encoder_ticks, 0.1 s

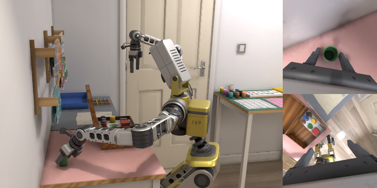R joints 163 28 -129 79 -32 109 -141, 356 -189 377, 0 0 -100, 0 -100 0, 110. L joints 112 82 -119 98 -90 42 2, 521 428 36, 63 -15 -76, -23 -97 0, 61. Torso joints 248. Base. Camera -196 1631 716, 26 -93 -25, -96 -27 2
3902,2366,586,2950,1678,3286,440,110,3320,2978,689,3160,1028,2521,2076,61,248,0,0,2048

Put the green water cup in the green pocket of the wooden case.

3902,2366,586,2950,1678,3286,440,110,3320,2977,689,3160,1029,2521,2076,57,248,0,0,2048
